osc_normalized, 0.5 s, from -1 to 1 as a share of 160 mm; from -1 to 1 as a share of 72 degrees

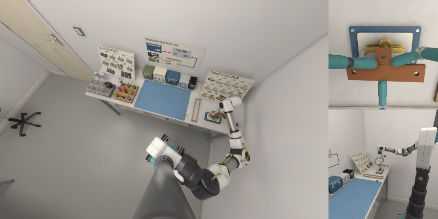R 603 -171 79, 0 -1 -100, 15 99 -1, 31, tips 0 -17 165, 19 10 166, -24 13 167. Base. Camera 24 27 1104, 28 22 -93, 61 -79 0

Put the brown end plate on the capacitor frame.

[-0.006, 0.000, -0.063, -0.072, -0.012, -0.026, 0.82, 0.000, -0.006, 0.006, 0.000, 0.000, 0.000, 0.006, 0.002, -0.008, 0.000, 0.000, 0.000]
